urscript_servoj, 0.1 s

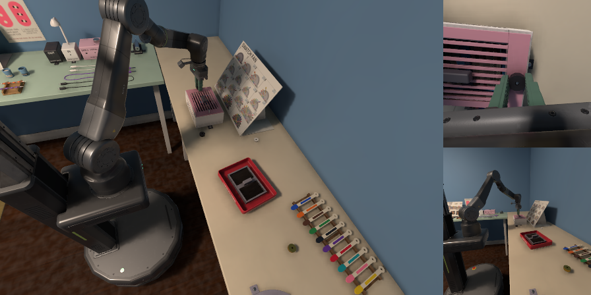R joints -44 49 66 0 66 36, 537 368 96, 0 0 -100, -14 99 0, 24. Torso joints 411. Base. Camera 265 -517 749, 28 56 -78, 93 -37 7
servoj([-0.7630, 0.8481, 1.1452, 0.0048, 1.1456, 0.6241])
rq_move(199)
set_torso([0.411])
set_base([0.000, 0.000, 0.0000])

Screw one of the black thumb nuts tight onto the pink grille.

servoj([-0.7635, 0.8505, 1.1410, 0.0003, 1.1504, 1.1151])
rq_move(255)
set_base([0.000, 0.000, -0.0005])
